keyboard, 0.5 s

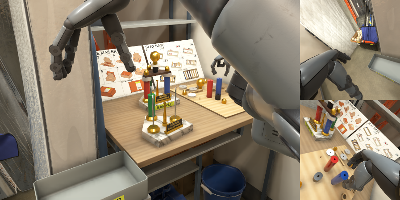R 388 368 1280, -2 100 2, -81 -3 58, 47, tips 16 15 124, 26 78 125, 6 78 124, -13 40 67. L -98 101 412, 1 100 1, 100 -1 6, 96, tips 17 13 122, 29 -106 123, 6 -107 125, -18 -107 121. Base. Camera 509, -1 38 93, 100 3 0

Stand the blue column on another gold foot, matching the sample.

R> f35 l1
